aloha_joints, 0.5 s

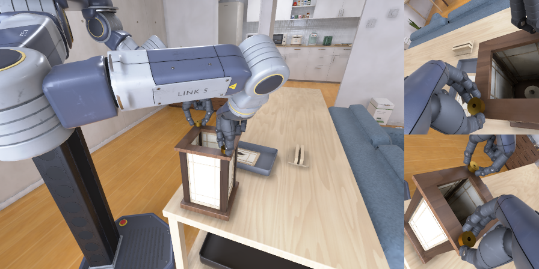R joints 65 76 -86 77 112 -85 -82, 459 -290 252, 0 0 -100, -4 100 0, 19, tips 15 30 124, 24 63 126, 7 65 126, -9 40 64, -21 39 58. L joints -20 47 -56 92 3 -109 73, 406 -123 251, 0 0 -100, -100 -4 0, 21, tips 15 -26 124, 23 -62 125, 6 -62 125, -10 -40 65, -21 -39 59. Torso joints 707. Base. Camera 362 -698 512, 8 88 -47, 99 -11 -3
[-0.341, 0.822, -0.977, 1.609, 0.048, -1.907, 1.274, 0.22, 0.015, -0.026, 0.124, 0.023, -0.062, 0.125, 0.006, -0.062, 0.125, -0.010, -0.040, 0.065, -0.021, -0.039, 0.059, 1.133, 1.323, -1.502, 1.347, 1.955, -1.478, -1.430, 0.20, 0.015, 0.030, 0.124, 0.024, 0.063, 0.126, 0.007, 0.065, 0.126, -0.009, 0.040, 0.064, -0.021, 0.039, 0.058, 0.707, 0.000, 0.000, 0.000]

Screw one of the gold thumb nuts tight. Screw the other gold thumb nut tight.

[0.003, 0.783, -1.060, 1.739, 0.482, -1.459, 0.432, 0.05, 0.016, -0.036, 0.122, 0.022, -0.055, 0.124, 0.005, -0.056, 0.124, -0.010, -0.040, 0.060, -0.021, -0.040, 0.054, 1.403, 1.329, -1.623, 1.760, 1.593, -0.970, -0.461, 0.04, 0.017, 0.041, 0.122, 0.023, 0.057, 0.124, 0.006, 0.057, 0.123, -0.010, 0.040, 0.059, -0.020, 0.040, 0.054, 0.707, 0.000, 0.000, 0.000]
